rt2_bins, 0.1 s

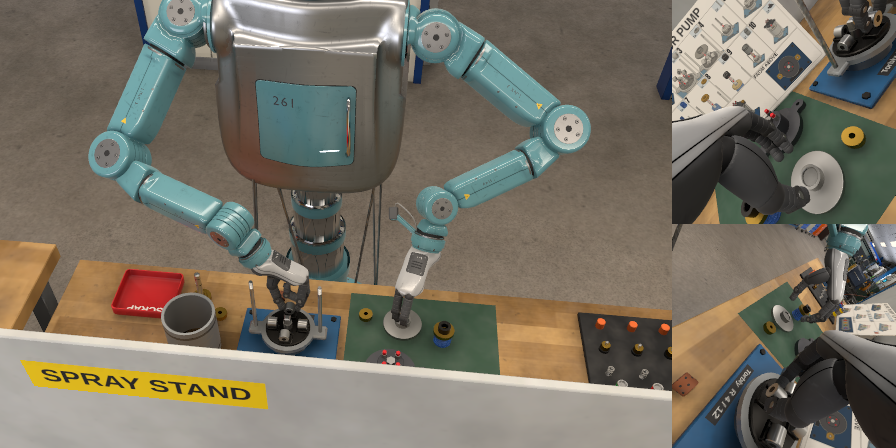R 398 1 79, 17 0 -99, -1 100 0, 6, tips 16 33 124, 16 63 125, 7 45 63. L 363 233 65, 0 0 -100, -97 24 0, 44, tips 15 -18 124, 24 -76 126, 6 -76 125. Base. Camera 1252 190 1190, -70 -8 -71, -12 99 1

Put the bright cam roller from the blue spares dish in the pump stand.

0 128 128 126 128 128 128 255 128 128 128 128 128 128 128 128 128 128 128 128 128 128 128 139 128 128 128 128 128 128 128 128 128 128 128 128
